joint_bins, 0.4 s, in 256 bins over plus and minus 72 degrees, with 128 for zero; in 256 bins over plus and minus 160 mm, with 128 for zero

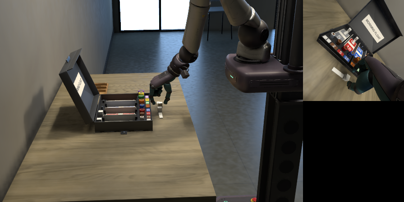R joints -33 46 -36 136 164 35 -154, 424 -23 50, 1 -17 -98, 100 3 0, 19, tips 15 23 124, 15 70 125, 6 44 74, -10 40 66, -21 39 59. Torso joints 757. Base. Camera 529 1523 671, -4 -93 -37, -100 5 -1

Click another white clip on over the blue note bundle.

121 141 123 126 127 135 140 30 128 132 128 128 125 128 128 128 128 128 128 128 128 128 128 128 128 128 128
